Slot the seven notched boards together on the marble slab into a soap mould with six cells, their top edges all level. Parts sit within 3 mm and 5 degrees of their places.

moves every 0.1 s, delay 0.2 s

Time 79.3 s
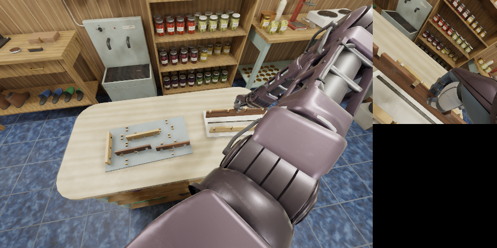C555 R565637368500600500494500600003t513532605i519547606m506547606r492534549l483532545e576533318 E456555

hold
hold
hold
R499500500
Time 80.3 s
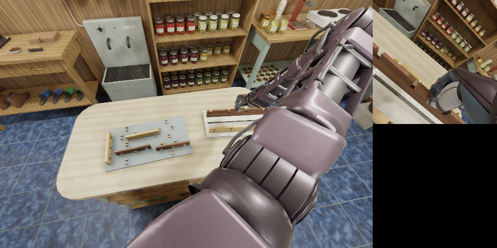C555 R565638369501600500494500600003t513532605i519547606m506547606r492534549l483532545e576534318 E456555

R510509505
R504506502
hold
hold
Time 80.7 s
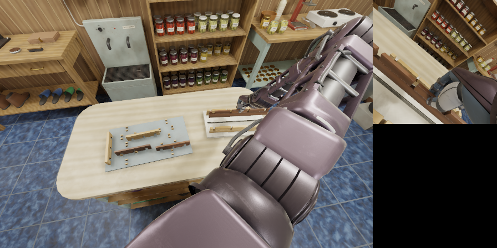C555 R568641370500600500494500600003t513532605i519547606m506547606r492534549l483532545e577538318 E456555

hold
hold
R499506499501500501500
R499512498502500502500
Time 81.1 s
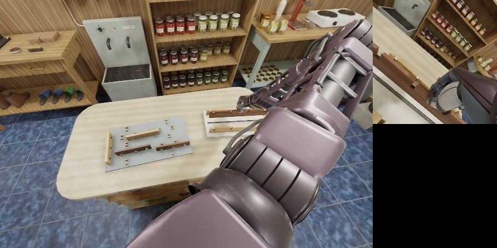C555 R568641370501600500494500600003t513532605i519547606m506547606r492534549l483532545e578538318 E456555

R499516498503500503500
R499517499503500503500
R499516499503500503500
R499514499
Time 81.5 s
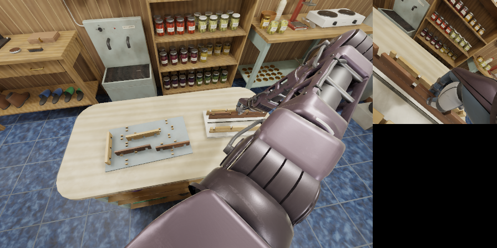C555 R568647370497600503494497600003t513532605i519547606m506547606r492534549l483532545e579545317 E456555

R499511499
R499507499
R499505500
R499505499
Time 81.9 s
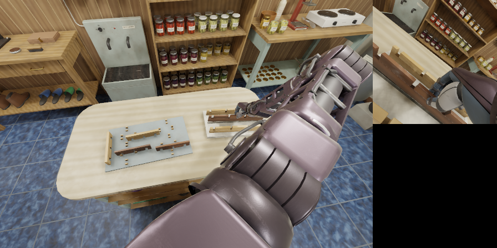C555 R568652370495600505494495600003t513532605i519547606m506547606r492534549l483532545e579550317 E456555

R499505499
R500503500
R501502500
R502501499
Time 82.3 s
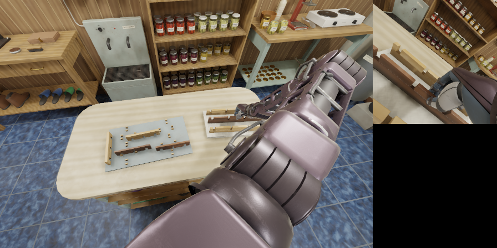C555 R569654370495600505494495600003t513532605i519547606m506547606r492534549l483532545e579552317 E456555

R502502499500500499500
R502502500
R501503499500500498500
R500505499500500497500
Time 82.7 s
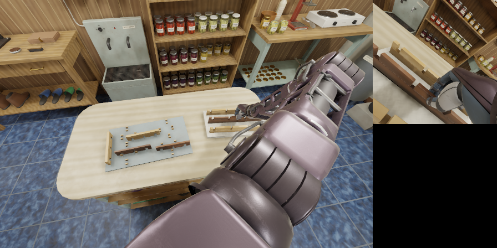C555 R569655370496600505494495600003t514532605i519547606m506547606r492534549l483532545e580552318 E456555

R499506499
R498504499500500498500
R498504499
hold
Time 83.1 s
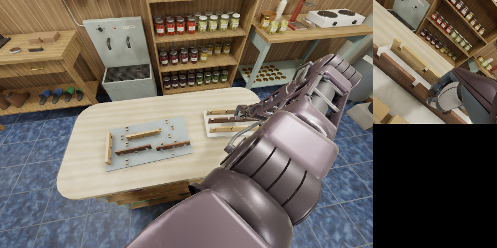C555 R569656370498600505493495600002t514532605i519547606m506547605r492534549l483532545e580554318 E456555

hold
R499502499t501515495i499492497m499493497l499500500
R499501499t500505498i500497499m500498499l499500500
R499500499t500499500i500501500m500501500l501500500
R499498499500500500500t500497500i500503500m500503500l501500500
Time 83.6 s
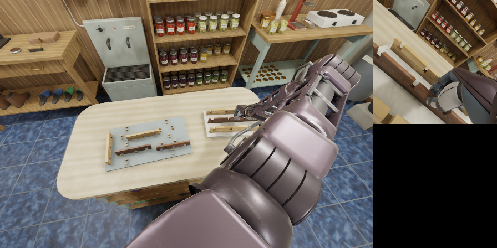C555 R569656371499600505493495600003t513532605i520547606m506547605r492534549l482532545e579554318 E456555

R499488499t500495500i500505500m500505500
R496477499t499490499i500511499m500510499r500500503l500500502
R484470497t499492500i500508500m499507500l500500503
R470469494t499496500i500504499r500499503l500500502
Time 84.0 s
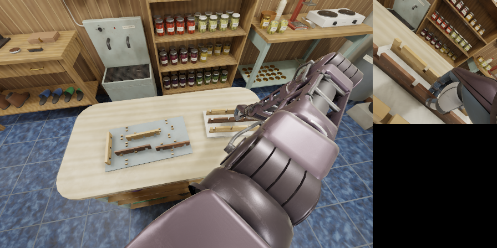C555 R569653370499600505493495600011t513528605i520551606m506551605r492534549l483532545e579549317 E456555

R456477492500499500500t500499500r500500502l500500501
R447488491499498500500r500500502l500500501
R443496490499497500500r500500502
R443499489499497500500
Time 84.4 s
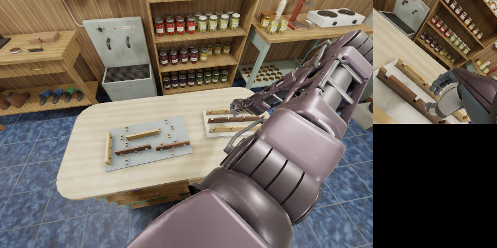C555 R556643368499600505493495600023t513522604i520557605m505557605r492533553l482532548e578542318 E456555

R443500489499497500500r500500501l500501501
R443500489499497500500r500501501
R443500490500497500500
R443499490500497500500l500500501
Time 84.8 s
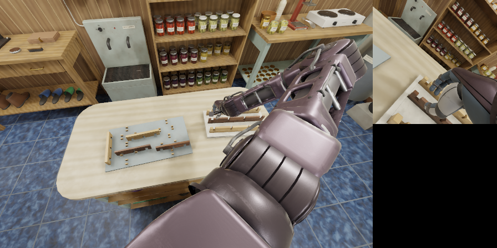C555 R532642363500600504489496599023t513522604i520557605m505557605r492533554l482532549e577552320 E456555

R444499489499497500500
R443500489499497500500
R443500490500497500500
R443500490500497500500
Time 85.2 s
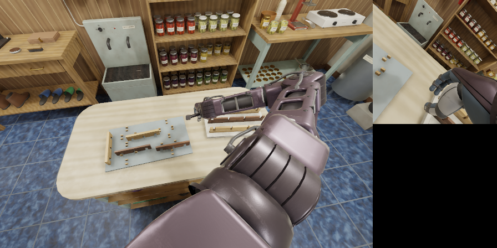C555 R509642359500600502485498599023t513522604i520557605m505557605r492534555l482532550e571573320 E456555

R444500489499497500500
R443500489499497500500
R442500488499497500500e451514514
R443500488500497500500e448489526
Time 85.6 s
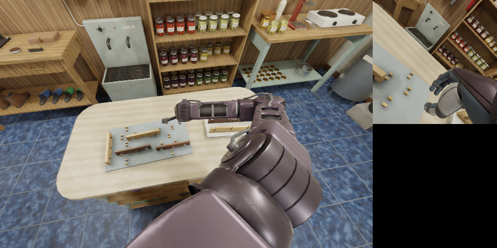C555 R485642355500600501481499598023t513522604i520557605m505557605r492534555l482532550e555591321 E456555

R444500490500497500500e445479527
R445501490e444483519
R448505490499498500500e448494508
R453509490e453499501
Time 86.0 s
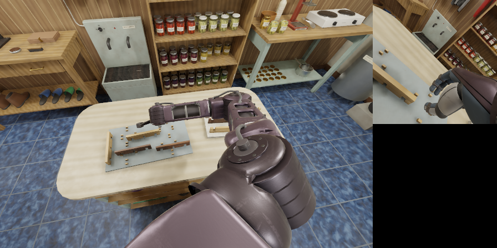C555 R462643350500600501477500597023t513522604i520557605m505557605r492534555l482532550e532586331 E456555

R467514492e465503497
R481516495e479506495
R492513498
R498507499
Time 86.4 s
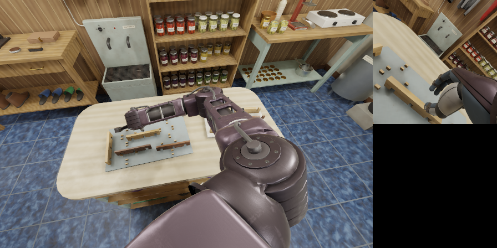C555 R446647347501600500475500597023t513522604i520557605m505557605r492534555l482532550e517587330 E456555

R500503499
hold
hold
hold
